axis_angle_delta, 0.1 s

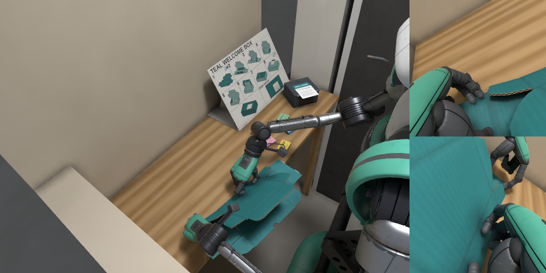R 408 63 26, -9 4 -100, 22 98 2, 28, tips 15 17 107, 16 76 106, 6 44 74, -10 40 66, -21 39 60. L 453 268 19, -1 -23 -97, -99 16 -3, 44, tips 14 -17 124, 24 -76 126, 6 -76 125, -10 -40 66, -21 -39 60. Base. Camera 108 590 910, 47 -54 -70, -82 -55 -13

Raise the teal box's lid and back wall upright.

right position: -0.4 -0.1 -1.1; rotation: -0.85 0.49 0.18 1.1; gripper: 3.0; thumb: 0.1 -0.1 0.0; index: -0.1 0.3 0.4; middle: 0.0 0.0 0.1; ring: 0.0 0.0 0.0; little: 0.0 -0.1 -0.1
left position: -0.2 0.0 -1.2; rotation: -0.17 0.97 -0.17 0.9; gripper: 5.9; thumb: -0.2 0.8 0.0; middle: 0.0 -1.2 0.3; ring: 0.0 0.0 0.0; little: 0.0 0.0 0.0
base: 0.0 0.0 0.0
